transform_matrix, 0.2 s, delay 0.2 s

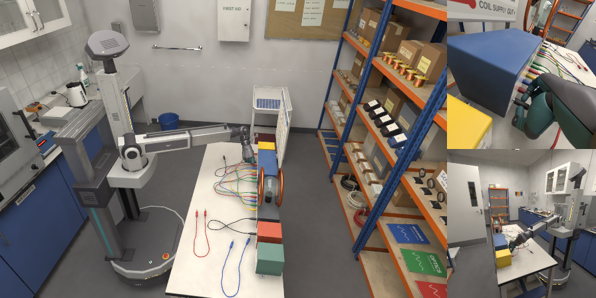R 797 177 31, 37 0 -93, -1 -100 0, 0, tips 18 34 105, 19 60 103, 7 32 70, -8 29 64, -18 31 57. Base. Camera 665 -1209 1152, -5 81 -59, 100 6 1
matrix: 0.928 -0.015 0.372 0.797 -0.014 -1.000 -0.004 0.177 0.373 -0.001 -0.928 0.031; gripper: 0.000; thumb: 0.018 0.034 0.105; index: 0.019 0.060 0.103; middle: 0.007 0.032 0.070; ring: -0.008 0.029 0.064; little: -0.018 0.031 0.057
base: 0.000 0.000 0.000

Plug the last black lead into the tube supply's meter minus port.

matrix: 0.882 -0.051 0.469 0.776 -0.045 -0.999 -0.023 0.177 0.470 -0.001 -0.883 0.029; gripper: 0.005; thumb: 0.018 0.031 0.104; index: 0.018 0.067 0.105; middle: 0.006 0.035 0.084; ring: -0.009 0.030 0.073; little: -0.017 0.031 0.068
